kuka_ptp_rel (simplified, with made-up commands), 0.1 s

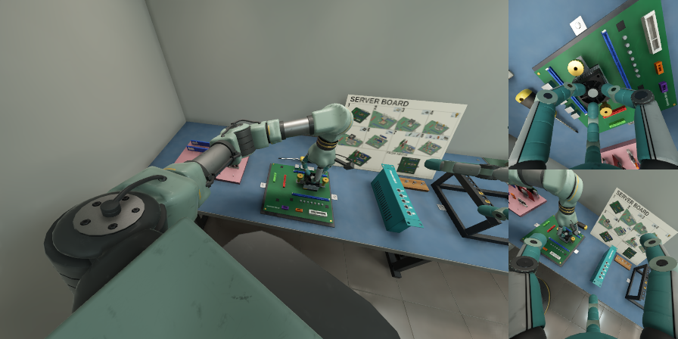R joints 78 47 -36 135 -133 106 -77, 455 -132 372, 60 54 -60, 60 -79 -11, 142, tips 0 -82 147, 71 41 147, -71 41 147. L joints 69 22 -64 85 117 -132 129, 550 122 79, -1 -1 -100, -90 -43 1, 28, tips 0 23 146, 19 -11 146, -19 -11 146. Torso joints 363. Base. Head 38 48. Camera 86 47 576, 53 41 -75, 61 -79 0

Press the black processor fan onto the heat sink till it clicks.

R: PTP_REL {A1 -0.01, A2 -0.02, A3 -0.03, A4 -0.06, A5 -0.02, A6 -0.02, A7 -0.03}
L: PTP_REL {A1 -0.43, A2 -0.02, A3 0.16, A4 -0.10, A5 -0.58, A6 0.26, A7 -0.40}
L: GRIP(32.7)
